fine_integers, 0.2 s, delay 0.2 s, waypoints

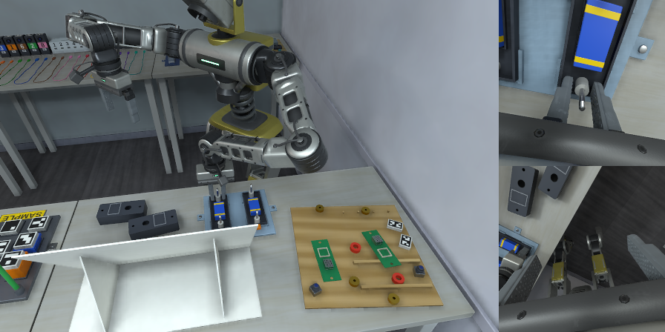R 391 -99 310, 0 0 -100, 0 -100 0, 110. L 290 148 33, 0 0 -100, 71 -70 1, 24. Base. Camera 819 700 772, -61 -48 -63, -60 80 -2
39138,-9858,30982,31416,-14,-9,11000,28969,14799,3335,28928,12130,48,2446,0,0,0

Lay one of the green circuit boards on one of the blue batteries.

39137,-9877,30973,31413,-18,-7,11000,28984,14809,4382,28922,12131,45,2546,0,4,2
